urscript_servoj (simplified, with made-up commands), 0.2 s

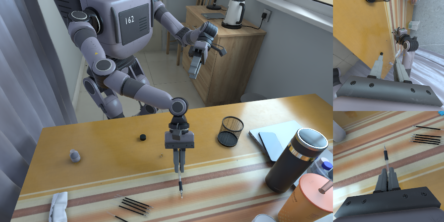R joints 71 28 -75 41 -142 69 76, 665 -438 44, 35 -49 -80, -82 -58 -1, 8. L joints 61 -5 -38 68 -112 73 56, 537 -128 215, 12 -81 -57, 9 -57 82, 32. Torso joints 309. Camera 811 -779 624, -39 64 -66, 84 54 3
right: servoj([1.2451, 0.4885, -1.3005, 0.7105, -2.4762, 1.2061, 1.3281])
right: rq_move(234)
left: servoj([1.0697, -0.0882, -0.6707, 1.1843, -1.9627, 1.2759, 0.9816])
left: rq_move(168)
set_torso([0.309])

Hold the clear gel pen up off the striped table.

right: servoj([1.2487, 0.6240, -1.2859, 1.0326, -2.4565, 1.3297, 1.3797])
right: rq_move(255)
